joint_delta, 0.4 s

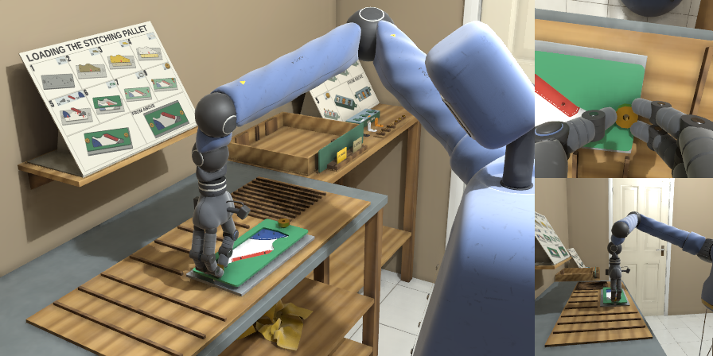R joints 118 33 -114 114 -73 18 76, 697 -131 59, 0 1 -100, -4 100 1, 17, tips 0 -20 176, 15 19 177, -15 19 177. Torso joints 477. Base. Camera -132 906 826, 51 -77 -39, -84 -54 -3

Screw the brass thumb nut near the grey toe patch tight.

R482507529501476491935485t500509496i500492497m500493498 B500500500
